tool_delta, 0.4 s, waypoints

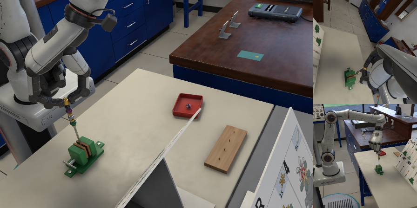R -240 393 525, 0 100 -1, -93 0 -36, 0, tips 24 50 155, 26 79 156, 9 64 89, -15 61 79, -31 60 72. Camera 579, -5 61 79, 100 8 0

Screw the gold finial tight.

R500499500500498530499t502506497i500497498m500500500r500500500l501500500
